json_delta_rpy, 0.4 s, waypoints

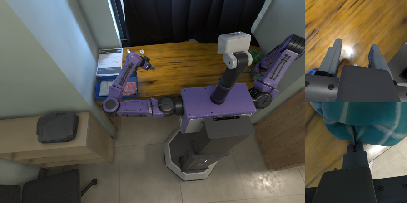R 391 -487 33, 0 0 -100, -57 -82 0, 3. L 474 306 193, 34 -51 -79, -83 -56 1, 50. Base. Camera -342 318 1179, 47 0 -88, -8 -100 -4

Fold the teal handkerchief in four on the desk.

{"right": {"position": {"x": 0.0, "y": -0.1, "z": -0.2}, "grip": 0.06}, "left": {"position": {"x": 11.9, "y": -22.6, "z": 4.2}, "rotation": {"roll": -4.1, "pitch": -3.7, "yaw": -6.2}}, "base": {"forward": 0.2, "left": 0.0, "turn_left": 0.0}}
